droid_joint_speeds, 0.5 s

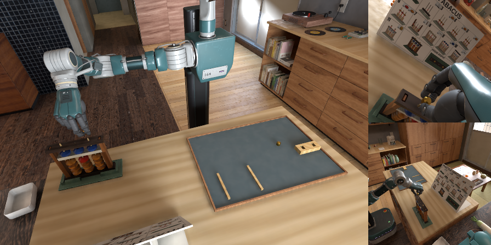R joints 99 101 -71 90 93 -80 -6, 395 -577 1019, 2 1 -100, 100 -8 2, 7, tips 15 35 124, 24 57 126, 6 57 125, -10 43 56, -22 42 51. Torso joints 565. Base. Camera 977 -401 1444, -74 20 -64, 31 95 -6

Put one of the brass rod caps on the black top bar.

[-0.01, 0.01, -0.01, -0.01, 0.01, 0.02, -0.02, 1.00, 0.000, 0.000, 0.000, 0.000, 0.000, 0.000, 0.000, 0.000, 0.000, 0.000, 0.000, 0.000, 0.000, 0.000, 0.000, 0.000, 0.000, 0.000, 0.000]
